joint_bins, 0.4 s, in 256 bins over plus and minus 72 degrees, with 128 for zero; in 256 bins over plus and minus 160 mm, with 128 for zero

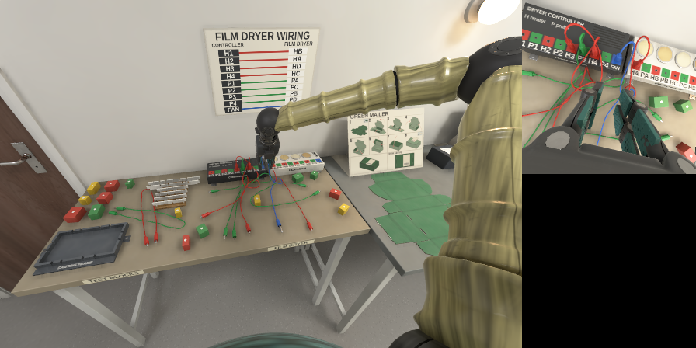R joints 130 43 45 112 89 58 72, 772 -236 145, 37 -6 -93, -14 -99 0, 29. Torso joints 599. Base. Head -17 38. Camera 132 -25 610, 76 -23 -61, -29 -96 0

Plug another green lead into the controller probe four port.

122 129 133 110 164 151 70 66 128 128 128 128 128 128
